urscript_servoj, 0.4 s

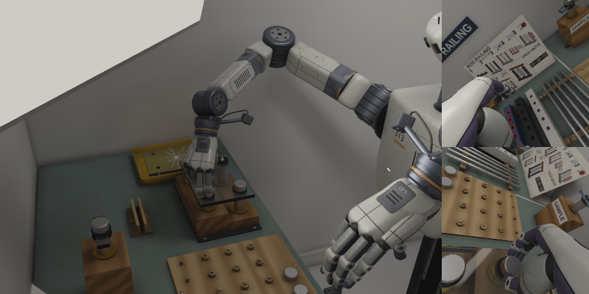R joints 121 55 -128 100 126 -43 -35, 549 -219 924, 0 0 -100, 48 88 0, 26, tips 14 26 124, 24 67 125, 6 67 125, -10 41 57, -22 41 52. L joints 107 68 -63 116 87 -101 46, 459 305 1135, 0 0 -100, -100 0 0, 96, tips 15 12 123, 21 -106 124, 4 -106 125, -13 -107 122, -28 -104 102. Torso joints 593. Base. Camera 798 692 1596, -26 -83 -50, -96 30 0
servoj([2.1197, 0.9548, -2.2366, 1.7536, 2.2017, -0.7539, -0.6047]) # right
rq_move(186) # right
set_thumb([0.014, 0.026, 0.124]) # right
set_index([0.024, 0.067, 0.125]) # right
set_middle([0.006, 0.067, 0.125]) # right
set_ring([-0.010, 0.041, 0.057]) # right
set_little([-0.022, 0.041, 0.052]) # right
servoj([1.8599, 1.1872, -1.0917, 2.0286, 1.5176, -1.7592, 0.8056]) # left
rq_move(0) # left
set_thumb([0.015, 0.012, 0.123]) # left
set_index([0.021, -0.106, 0.124]) # left
set_middle([0.004, -0.106, 0.125]) # left
set_ring([-0.013, -0.107, 0.122]) # left
set_little([-0.028, -0.104, 0.102]) # left
set_torso([0.593])
set_base([0.000, 0.000, 0.0000])

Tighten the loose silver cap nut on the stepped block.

servoj([2.3754, 0.8548, -2.5440, 1.9640, 1.6402, -0.5199, 0.4722]) # right
rq_move(225) # right
set_thumb([0.017, 0.042, 0.119]) # right
set_index([0.023, 0.059, 0.123]) # right
set_middle([0.006, 0.060, 0.122]) # right
set_ring([-0.010, 0.043, 0.056]) # right
set_little([-0.022, 0.042, 0.051]) # right
servoj([1.8595, 1.1870, -1.0921, 2.0310, 1.5167, -1.7588, 0.8074]) # left
set_torso([0.594])
